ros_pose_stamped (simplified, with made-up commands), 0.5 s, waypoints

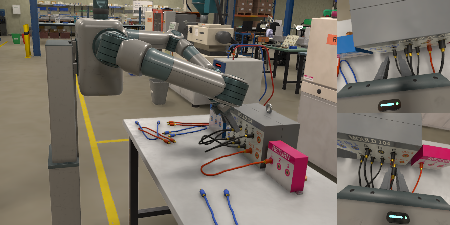R 658 -96 1028, 57 0 -82, 1 -100 0, 17. L 709 97 999, 36 0 -93, 1 -100 0, 32. Base. Camera -98 -1466 1544, 29 92 -28, 96 -29 3
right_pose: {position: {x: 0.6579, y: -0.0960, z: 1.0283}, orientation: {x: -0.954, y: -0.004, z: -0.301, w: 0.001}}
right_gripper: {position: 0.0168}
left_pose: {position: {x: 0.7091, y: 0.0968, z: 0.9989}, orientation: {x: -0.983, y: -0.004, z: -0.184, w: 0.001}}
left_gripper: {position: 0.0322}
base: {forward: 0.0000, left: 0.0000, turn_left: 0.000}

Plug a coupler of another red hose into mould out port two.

right_pose: {position: {x: 0.6764, y: -0.0373, z: 1.0138}, orientation: {x: -0.954, y: -0.005, z: -0.300, w: 0.001}}
right_gripper: {position: 0.0000}
left_pose: {position: {x: 0.6686, y: 0.1837, z: 1.0234}, orientation: {x: -0.984, y: -0.005, z: -0.181, w: 0.001}}
base: {forward: 0.0001, left: 0.0000, turn_left: 0.000}
